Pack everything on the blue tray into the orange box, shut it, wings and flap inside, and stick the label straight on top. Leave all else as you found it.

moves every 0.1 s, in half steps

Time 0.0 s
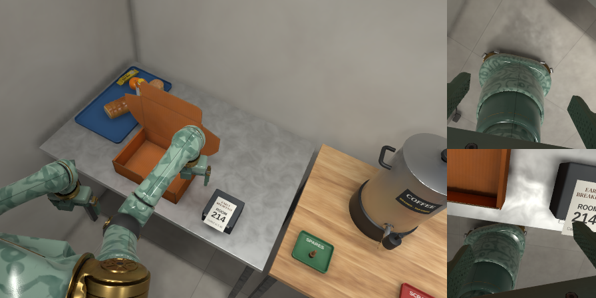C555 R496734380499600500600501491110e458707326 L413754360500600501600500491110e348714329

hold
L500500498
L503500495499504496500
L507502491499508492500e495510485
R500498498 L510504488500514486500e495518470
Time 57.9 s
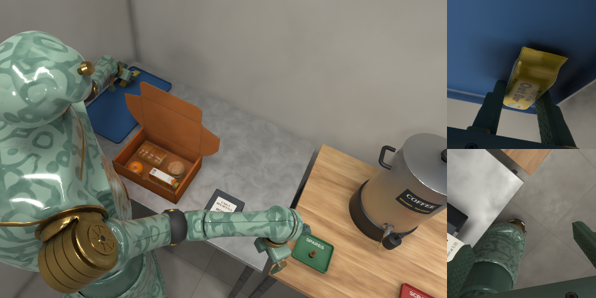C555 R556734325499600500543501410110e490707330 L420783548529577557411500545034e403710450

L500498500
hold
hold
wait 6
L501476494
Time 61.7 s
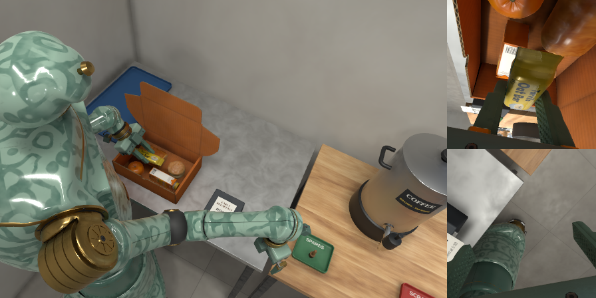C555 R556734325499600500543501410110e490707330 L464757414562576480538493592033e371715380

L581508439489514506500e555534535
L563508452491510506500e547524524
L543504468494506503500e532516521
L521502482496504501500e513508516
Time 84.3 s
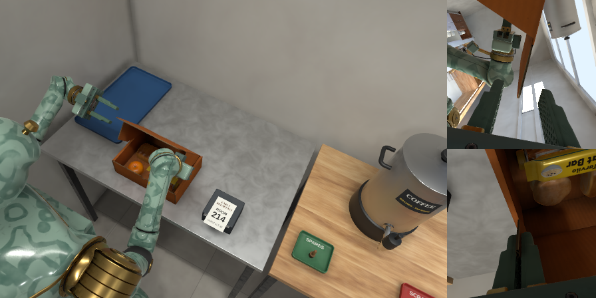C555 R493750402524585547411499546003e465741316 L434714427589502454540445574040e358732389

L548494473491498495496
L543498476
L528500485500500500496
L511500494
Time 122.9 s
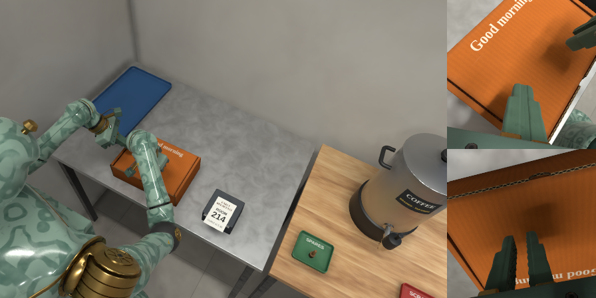C555 R470759402517597518408509539013e486730329 L445751424558581500503498400000e361736382

R558500423495458450500 L555506537518488544500e593456545
R556500423496458452500 L541502527514490534500
R554498424498458452505 L527500516510494523500
R552498426498458452500 L514500508504498511500
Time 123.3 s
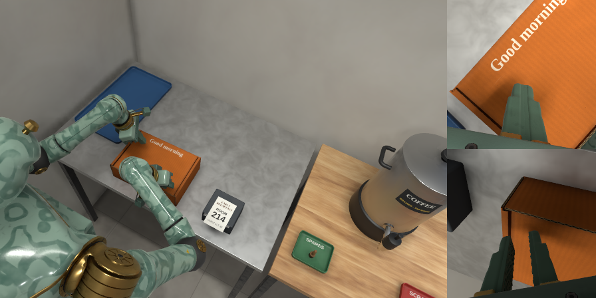C555 R482759386544585528410543509018e505728317 L454752430535593512509509401000e377728389

R552498426498460452500
R552496428498460452500
R550494426497458450505e558472425
R548496429497460450500e551468420
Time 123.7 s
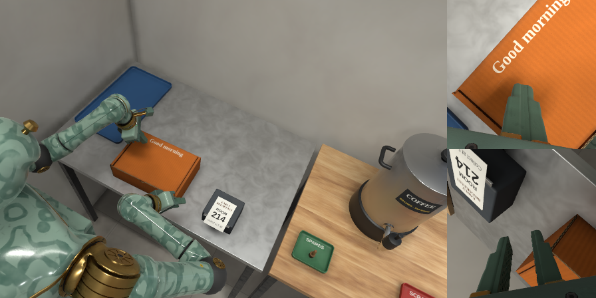C555 R494758370561566545433573484023e518723302 L455752431533593512509510401000e378728390

R548496429498460452500e545466411
R543496432498460454500e539460408
R538496437499464458503e534456415
R530496450500472467500
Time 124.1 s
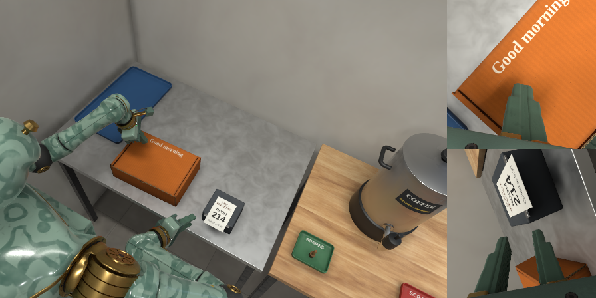C555 R504757355564543563470590469026e528714283 L455752431534593512509510401000e378727390

R520498466500480478500
R509500482498490488500
R501500494499498496500
hold
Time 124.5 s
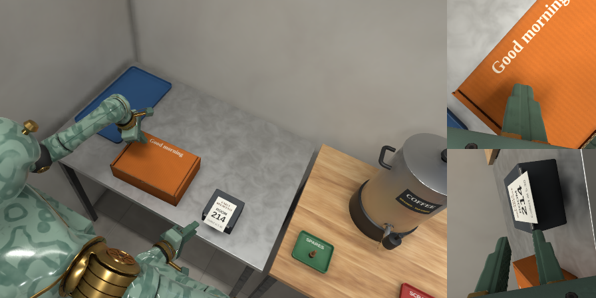C555 R506757351562537569483593466026e530710277 L455752431534593512509509401000e378728390

hold
hold
hold
R510512500509500494500
R518524501518500489500
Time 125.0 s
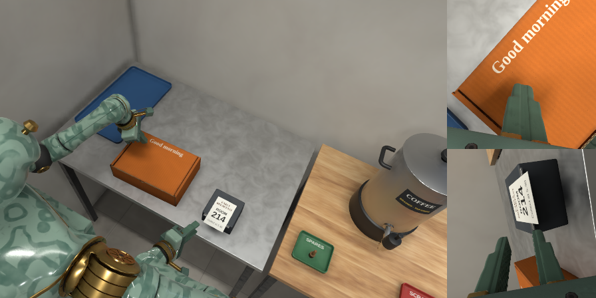C555 R507758351563534570484594469026e529711277 L455752431534593512509510401000e378728390

R522530500524500488500
R523532502526500487500
R525532506524500488500
R528528509520500488495
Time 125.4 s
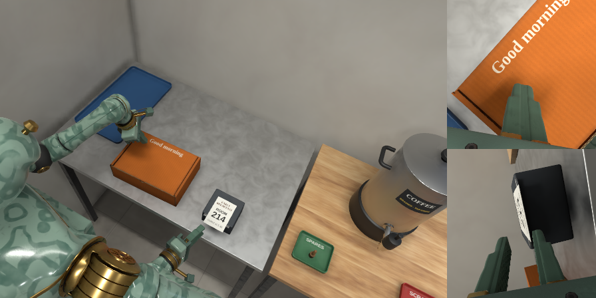C555 R513765352565513575494599488026e526716277 L455752431534593512509510401000e378728390

R532518521513500494500
R531508529506500497495
R528502530500500500497e508492523
R520500523e510492521
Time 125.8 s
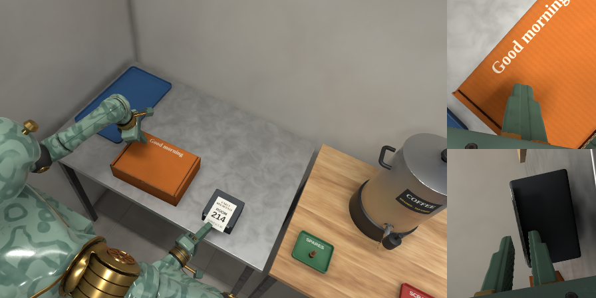C555 R519768357565506575497600494018e526716281 L455752431534593512509510401000e378728390

R510500512
hold
hold
R500498500500500500495
